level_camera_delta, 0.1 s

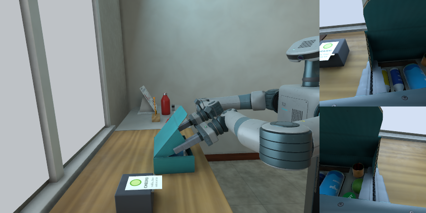R 51 328 988, -89 46 1, 3 4 100, 2. L 55 327 756, -89 46 -4, -6 -3 100, 2. Base. Camera 1248, -1 18 98, 100 5 0

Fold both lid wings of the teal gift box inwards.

R502504499500499505498 L503505501500500504499 B500500500
